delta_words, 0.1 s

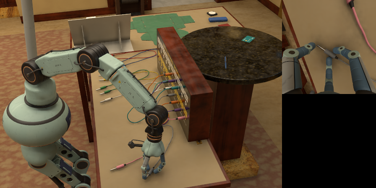R -5 1068 941, -13 97 -22, 49 26 83, 44, tips 0 -49 147, 18 10 146, -18 10 147. Base. Camera 1085, -2 58 81, 100 4 0

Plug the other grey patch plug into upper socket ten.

R down 4 tipaway 0 open 1t500500500i500500500m500500500
